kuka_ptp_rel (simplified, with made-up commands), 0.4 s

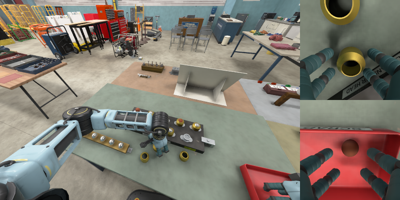R joints 107 133 -118 133 -109 87 97, 219 -462 897, 0 0 -100, 5 100 0, 51, tips 19 -34 131, 19 34 131, -19 25 129, -19 -25 129. L joints 67 20 -89 109 -113 91 125, 353 1 872, 0 0 -100, 80 60 0, 51, tips 19 34 130, 19 -33 130, -19 -33 131, -19 30 130. Torso joints 715. Base. Camera 133 9 1420, 72 10 -69, 14 -99 0

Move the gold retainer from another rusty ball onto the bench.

R: PTP_REL {A1 2.69, A2 -6.74, A3 5.00, A4 3.49, A5 6.30, A6 6.41, A7 5.84}
R: GRIP(50.3)
R: SET_index({index_x 0.0, index_y 0.1, index_z 0.9})
R: SET_middle({middle_x 0.0, middle_y 2.4, middle_z 0.3})
R: SET_ring({ring_x 0.0, ring_y -2.3, ring_z 0.3})
L: PTP_REL {A1 5.07, A2 0.47, A3 5.69, A4 0.76, A5 6.91, A6 5.40, A7 -1.09}
L: GRIP(50.6)
L: SET_thumb({thumb_x 0.5, thumb_y -1.1, thumb_z 0.0})
L: SET_index({index_x 0.0, index_y 1.0, index_z 0.6})
L: SET_ring({ring_x 0.0, ring_y -0.3, ring_z 0.0})
